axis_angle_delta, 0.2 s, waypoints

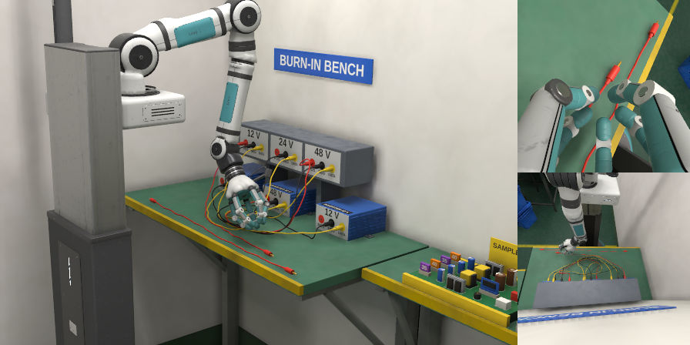R 341 -204 78, -1 -65 -76, -95 25 -20, 26, tips 0 -21 147, 20 -7 146, 12 17 146, -13 17 147, -20 -7 147. Base. Camera -895 -1759 752, 60 76 -25, 78 -62 1

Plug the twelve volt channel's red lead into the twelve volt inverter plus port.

position: -0.3 -1.3 -0.3; rotation: 0.22 -0.16 -0.96 1.6; thumb: 0.0 0.0 0.0; index: 0.1 0.0 0.0; middle: 0.0 0.0 0.0; ring: 0.0 0.1 0.0; little: 0.0 0.0 0.0
base: 0.0 0.0 0.0
